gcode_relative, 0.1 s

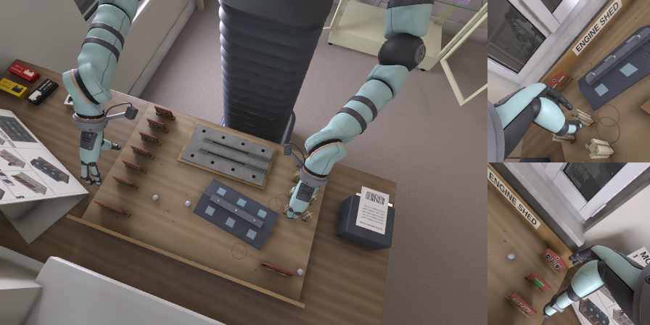R 633 -246 148, 0 0 -100, 100 0 0, 81, tips 13 -10 103, 18 89 104, 3 90 105. L 563 227 77, 3 0 -100, -100 0 -3, 13, tips 12 -22 105, 13 -59 105, 5 -37 62. Base. Camera 770 132 758, -39 -9 -92, -33 94 4

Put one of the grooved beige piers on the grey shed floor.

T2 G91 G1 X-0.2 Y0.0 Z-2.3 A0.0 B0.0 C0.0 S7.7
T2 M100 (thumb) 0.0 -1.2 0.0
T2 M100 (index) 0.1 1.4 0.0
